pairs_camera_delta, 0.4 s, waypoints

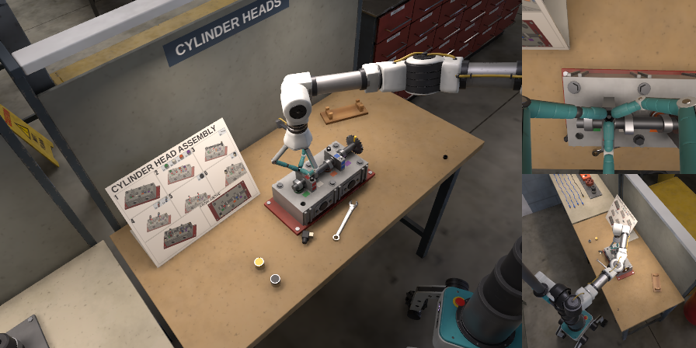R 126 0 1320, 11 66 74, 98 -20 4, 8, tips 0 -10 167, 9 5 167, -10 5 167. Base. Camera 1952, -10 -66 -75

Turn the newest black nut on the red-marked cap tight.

position x=+0 y=+0 z=-1 rotation rx=+6.6 ry=+38.9 rz=+44.2 grip=-8 thumb thumb_x=+0 thumb_y=+7 thumb_z=-4 index index_x=-11 index_y=-6 index_z=-6 middle middle_x=+10 middle_y=-3 middle_z=-5 | base forward=+0 left=+0 turn_left=+0.0
